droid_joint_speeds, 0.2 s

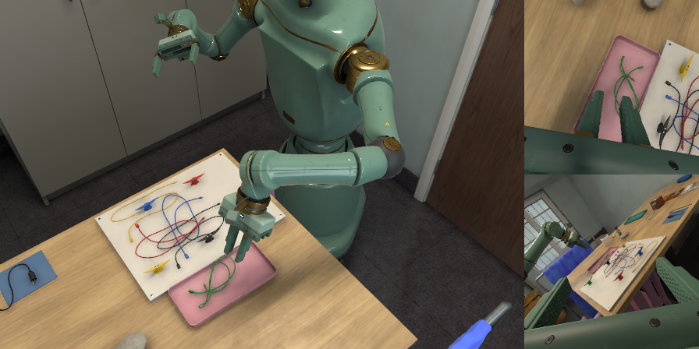R joints 18 35 11 143 -118 65 -10, 454 -168 188, 61 79 -7, 72 -59 -36, 110. L joints 102 57 -76 80 -137 98 3, 656 421 126, 43 8 -90, 19 -98 0, 22. Torso joints 226. Base. Camera 959 939 1030, -40 -54 -74, -80 60 -1

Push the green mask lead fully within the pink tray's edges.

[0.00, 0.00, 0.01, 0.01, 0.00, 0.00, 0.01, 0.00, -0.05, -0.36, -0.16, -0.66, 0.21, 0.22, -0.40, 0.80, 0.000, 0.000, 0.000, 0.00]
